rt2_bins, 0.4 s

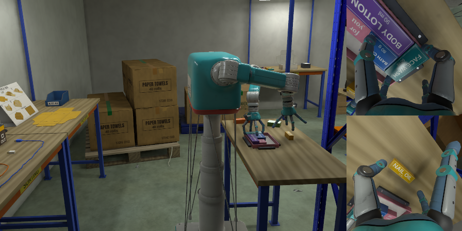R 470 21 74, 14 -1 -99, -5 -100 1, 94, tips 0 -54 123, 93 0 111, 0 54 123, -96 0 108. L 262 47 36, 1 -16 -99, -100 2 -2, 90, tips 0 52 123, 75 0 122, 0 -51 123, -75 0 122. Base. Camera -270 -1764 660, 3 96 -27, 100 -4 -3

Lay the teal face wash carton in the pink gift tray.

0 129 129 128 128 128 128 65 128 128 128 128 128 128 128 128 128 128 128 128 128 128 131 128 128 128 55 128 135 129 128 128 128 128 120 128 128 128 128 128 128 128
